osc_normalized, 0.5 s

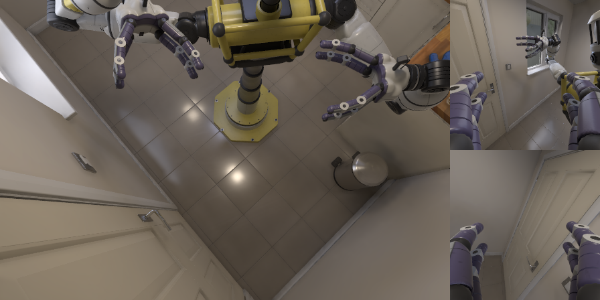R 435 -416 1518, 97 21 -13, 25 -89 39, 202, tips 29 -117 235, 29 116 235, -29 116 235, -29 -116 235. L 482 112 1436, -12 -99 -7, -99 12 -4, 202, tips 29 117 235, 29 -117 234, -29 -117 234, -29 117 234. Camera 870 -263 2232, -24 2 -97, 12 99 -1

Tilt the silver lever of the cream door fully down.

[0.072, -0.078, -0.082, 0.012, -0.001, 0.063, -0.79, 0.000, 0.085, -0.004, 0.000, -0.092, -0.004, 0.000, -0.092, -0.004, 0.000, 0.092, -0.004, 0.000, 0.000, 0.000, 0.000, 0.000, 0.000, -1.00, 0.000, 0.000, 0.000, 0.000, 0.000, 0.000, 0.000, 0.000, 0.000, 0.000, 0.000, 0.000]
